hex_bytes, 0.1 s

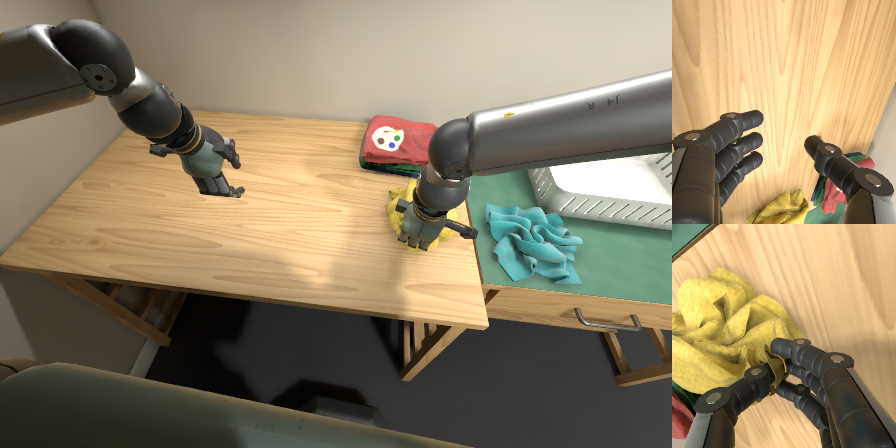R 180 531 385, 8 95 30, -40 31 -86, 1, tips 0 -12 144, 23 -3 144, 0 7 148, -23 -3 143. L -224 428 465, 14 90 41, 14 -42 89, 39, tips 0 29 145, 23 -28 147, 0 -28 147, -23 -28 147. Base. Head 10 52. Camera 600, 0 79 61, 100 0 0

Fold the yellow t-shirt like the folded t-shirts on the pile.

7D27C675385E7C47D9FFF800800800800800800800800800800800800800800800800800800AF1800800800800800800800800800800800800800800800800800
